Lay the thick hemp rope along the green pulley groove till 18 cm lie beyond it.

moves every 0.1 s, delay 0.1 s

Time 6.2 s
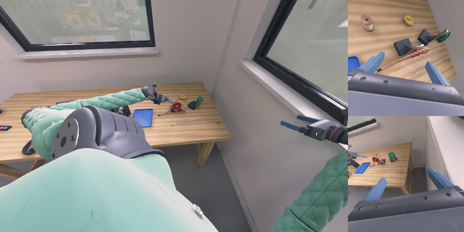C547 R640607347467542585594505534110e596668230 L483650431548573549584477451110e349597338

L503504496509514510500e502490512
L503504496508514509500e503491512
L502504496507513508500e503491511
L502503496507511508500e503492511
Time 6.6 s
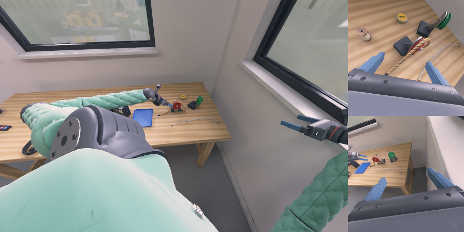C547 R640607347467542585594505534110e596668230 L484653429548573548574496433110e349593341

L502503496506510507500e503493510
L502503496505509506500e503494510
L501502497505508505500e503494509
L501501497504507504500
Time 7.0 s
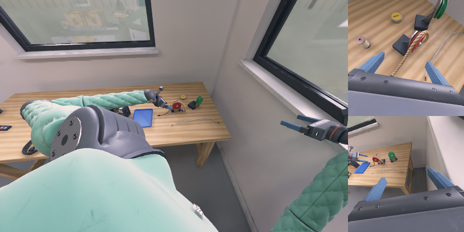C547 R640607347467542585594505534110e596668230 L485655428548574547562509422110e349591343

L501501497503505504500
L501500497503504503500e503497507
L501500498502503502500
L500499498501502501500
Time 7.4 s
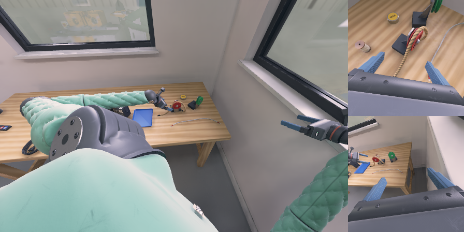C547 R640607347467542585594505534110e596668230 L486656428547574547555517418110e350589345

hold
hold
hold
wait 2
L500496498
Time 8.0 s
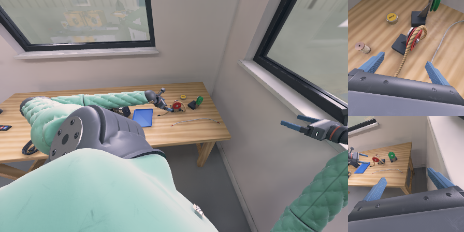C547 R640607347467542585594505534110e596668230 L486657428547574547553518417110e350589345

hold
hold
L499498498
hold
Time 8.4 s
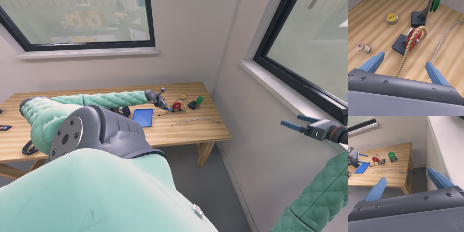C547 R640607347467542585594505534110e596668230 L486656427547574547553518417110e350589345

L500499499500500500460
L503504501500501500460
L506510504500502499460
L508516507500503499460
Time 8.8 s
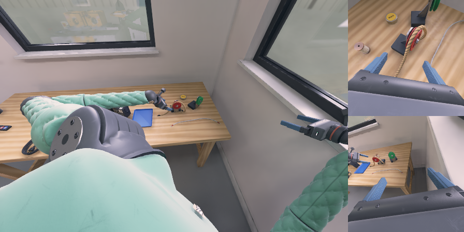C547 R640607347467542585594505534110e597668230 L486658428548575546553518417084e350588346

L510520509499504499460e514495524
L511519510499504499466
L510516508
L507511505
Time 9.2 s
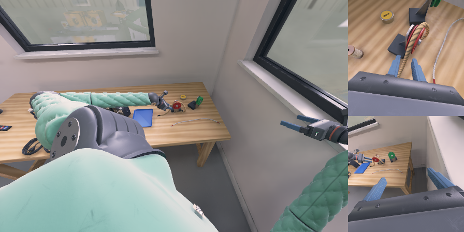C547 R640608347467542585594505534110e596668230 L491666432551574543549516414030e354587353

L505507503
L503502501
hold
hold
